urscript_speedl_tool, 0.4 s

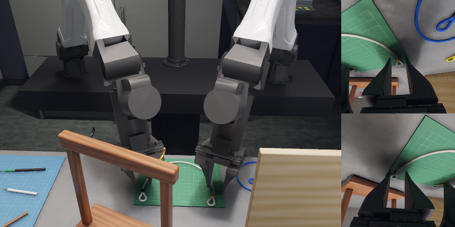R -60 491 496, 18 89 -41, 95 -6 30, 28. L 93 490 485, -22 89 -39, 92 6 -38, 28. Camera 513, 0 55 84, 100 0 0

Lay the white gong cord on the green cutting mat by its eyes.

speedl(in_tool([-0.009, -0.004, -0.160, -0.03, -0.04, 0.00]), a=5) # right
rq_move(118) # right
speedl(in_tool([-0.006, 0.002, -0.162, 0.00, -0.01, 0.01]), a=5) # left
rq_move(118) # left
